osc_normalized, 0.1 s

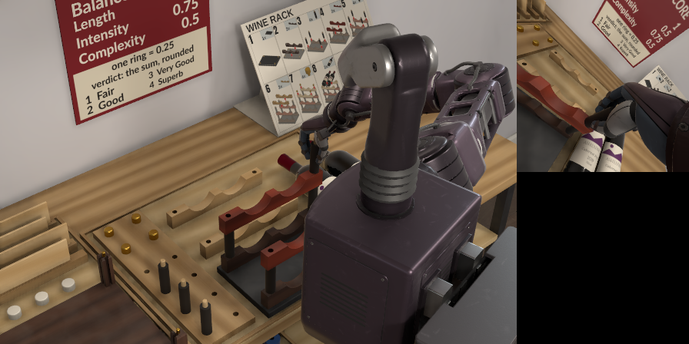R 466 -468 207, -2 -1 -100, 98 -20 -2, 14, tips 13 27 105, 20 52 105, 5 54 106, -8 36 47, -18 35 43. Base. Camera -299 670 1209, 50 -62 -61, -78 -62 -1

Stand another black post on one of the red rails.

[0.003, 0.001, 0.006, 0.000, 0.000, 0.000, 0.62, 0.000, -0.023, 0.004, 0.000, 0.014, 0.001, 0.002, 0.016, 0.004, 0.001, -0.008, 0.000, 0.000, 0.000, 0.000, 0.000, 0.000, 0.000]
